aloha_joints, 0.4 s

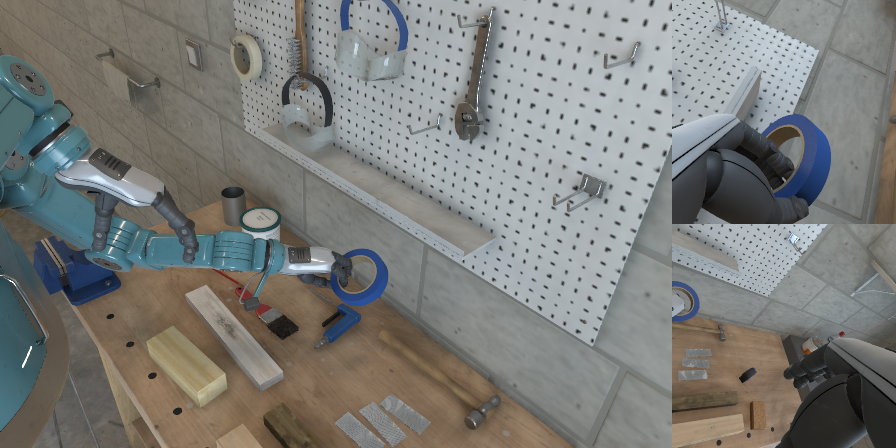R joints 123 2 -82 104 -93 98 -79, 340 68 558, 0 0 -100, 100 0 0, 96, tips 15 -12 123, 21 106 124, 4 106 125. L joints 15 27 -15 102 -17 -57 27, 557 364 264, 42 42 -81, -88 -2 -47, 11, tips 16 -34 124, 23 -59 125, 5 -61 125. Torso joints 551. Camera 625 -468 980, -7 82 -57, 100 9 1
[0.266, 0.478, -0.265, 1.785, -0.294, -0.990, 0.470, 0.12, 0.016, -0.034, 0.124, 0.023, -0.059, 0.125, 0.005, -0.061, 0.125, 2.143, 0.038, -1.436, 1.810, -1.624, 1.718, -1.379, 1.00, 0.015, -0.012, 0.123, 0.021, 0.106, 0.124, 0.004, 0.106, 0.125, 0.551]

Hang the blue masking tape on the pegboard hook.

[0.309, 0.533, -0.282, 1.915, -0.461, -0.988, 0.441, 0.00, 0.018, -0.061, 0.113, 0.020, -0.042, 0.118, 0.005, -0.050, 0.121, 2.143, 0.038, -1.436, 1.811, -1.624, 1.718, -1.378, 1.00, 0.015, -0.012, 0.123, 0.021, 0.106, 0.124, 0.004, 0.106, 0.125, 0.551]
